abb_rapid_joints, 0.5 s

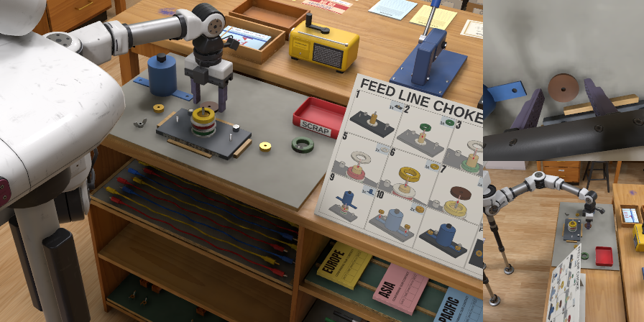R joints -52 97 96 74 82 86 -28, 838 161 31, 1 0 -100, 11 -99 0, 64. Torso joints 476. Base. Camera -223 -704 929, 64 46 -62, 59 -80 2
MoveAbsJ [-51.9,96.6,95.9,73.9,82.1,85.7,-27.6], vmax, fine, tool0;
g_MoveTo 64.0;
Set_torso [475.6];
Set_base [0.0,0.0,0.0];

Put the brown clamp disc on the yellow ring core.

MoveAbsJ [-51.9,96.2,96.3,74.0,82.4,85.3,-27.6], vmax, fine, tool0;
g_MoveTo 34.0;
